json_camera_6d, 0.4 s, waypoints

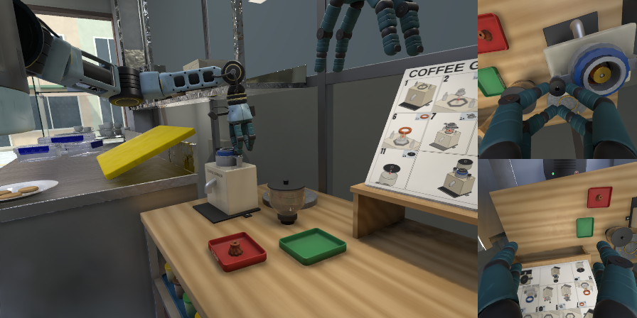R 172 -146 380, 6 98 18, -36 -15 92, 112, tips 19 -66 131, 19 66 131, -19 66 131, -19 -66 131. L 15 -32 819, 14 97 20, -26 -16 95, 19, tips 19 17 130, 19 -18 130, -19 -6 127, -19 6 127. Base. Camera 324, -6 -98 -18
{"right": {"position": [0.172, -0.146, 0.380], "rotation": [-0.931, 0.119, -0.346, -0.361, -0.145, 0.921], "gripper": 0.112, "thumb": [0.019, -0.066, 0.131], "index": [0.019, 0.066, 0.131], "middle": [-0.019, 0.066, 0.131], "ring": [-0.019, -0.066, 0.131]}, "left": {"position": [0.015, -0.032, 0.819], "rotation": [-0.956, 0.188, -0.225, -0.256, -0.162, 0.953], "gripper": 0.019, "thumb": [0.019, 0.017, 0.130], "index": [0.019, -0.018, 0.130], "middle": [-0.019, -0.006, 0.127], "ring": [-0.019, 0.006, 0.127]}, "base": [0.000, 0.000, 0.000]}

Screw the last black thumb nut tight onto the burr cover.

{"right": {"position": [0.171, -0.147, 0.379], "rotation": [-0.930, 0.120, -0.346, -0.361, -0.147, 0.921], "gripper": 0.112, "thumb": [0.019, -0.066, 0.131], "index": [0.019, 0.066, 0.131], "middle": [-0.019, 0.066, 0.131], "ring": [-0.019, -0.066, 0.131]}, "left": {"position": [0.010, -0.029, 0.803], "rotation": [-0.719, 0.004, 0.695, 0.684, -0.174, 0.709], "gripper": 0.004, "thumb": [0.019, 0.005, 0.126], "index": [0.019, 0.002, 0.123], "middle": [-0.019, 0.001, 0.124], "ring": [-0.019, 0.000, 0.124]}, "base": [0.000, 0.000, 0.000]}
